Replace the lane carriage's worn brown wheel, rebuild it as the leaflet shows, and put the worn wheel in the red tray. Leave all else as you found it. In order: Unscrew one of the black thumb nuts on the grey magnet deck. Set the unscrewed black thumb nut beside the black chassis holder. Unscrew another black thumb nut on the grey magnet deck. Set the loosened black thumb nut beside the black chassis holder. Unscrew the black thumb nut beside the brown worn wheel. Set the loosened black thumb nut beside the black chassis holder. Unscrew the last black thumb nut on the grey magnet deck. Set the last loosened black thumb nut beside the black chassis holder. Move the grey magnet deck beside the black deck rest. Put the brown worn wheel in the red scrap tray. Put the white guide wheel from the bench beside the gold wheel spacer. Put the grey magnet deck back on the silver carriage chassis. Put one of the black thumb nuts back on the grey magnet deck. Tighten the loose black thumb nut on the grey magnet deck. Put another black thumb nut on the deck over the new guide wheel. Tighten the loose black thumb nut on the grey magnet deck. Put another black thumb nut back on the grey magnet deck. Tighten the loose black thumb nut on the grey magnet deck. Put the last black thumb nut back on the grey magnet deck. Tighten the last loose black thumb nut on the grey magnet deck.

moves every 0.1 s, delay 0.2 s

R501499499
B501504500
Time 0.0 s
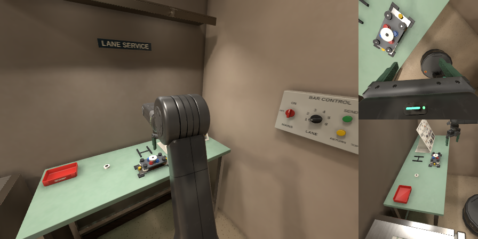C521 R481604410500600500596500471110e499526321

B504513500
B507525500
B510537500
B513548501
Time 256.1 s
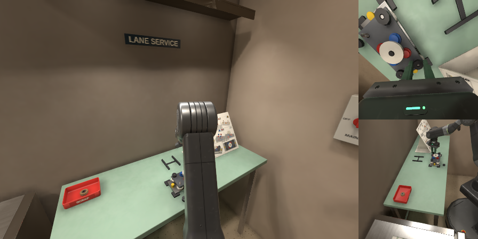C521 R519640419500600500517500599025e510534340

R501500498500559501500
R501500498500559501500
R501500498500559500500
R501500498500559500500
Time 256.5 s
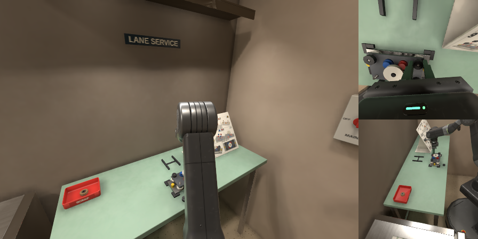C521 R519639418500600500587500549025e510533338

R500500498500559501500
R500500498500559501500
R500500498500559500500
R500500498500559500500
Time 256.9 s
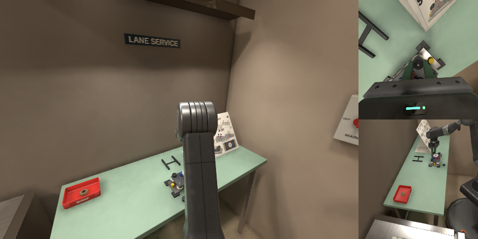C521 R520639418500600500593500463025e510533338

R500500498501559501500
R500500498501558501500
R500500498500558501500
R500500499500559500500
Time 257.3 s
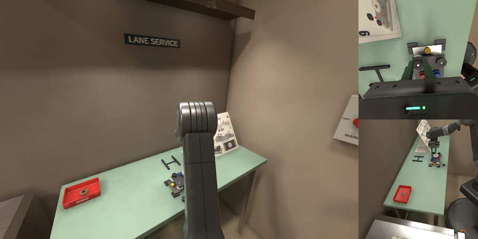C521 R519639418500600500529500404025e510533338

R500500499501559500500
R500500499501559500500
R500500499500559500500
R500500499501555500510
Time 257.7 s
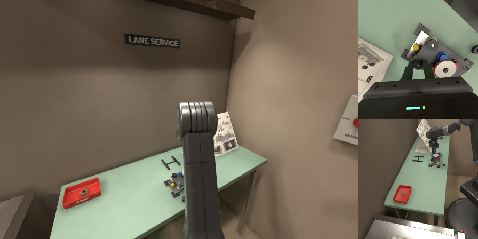C521 R520639418500600500444500417025e510533338

R500500499501535500508
R500500499500513500500
R500500499500503500500
hold
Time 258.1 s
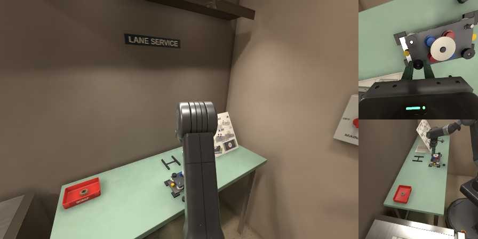C521 R519641419500600500406500467029e510534340

hold
hold
hold
hold
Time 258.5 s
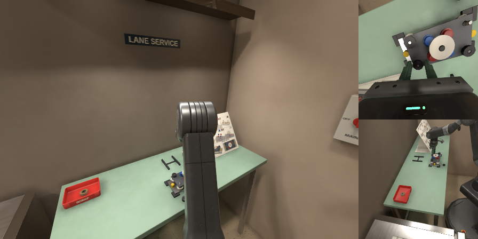C521 R519639418500600500405500468033e510533338

R500499499500475500500
R500499499500450500500
R500499499500442500500
R501499499500442500500
R501499499500441500500
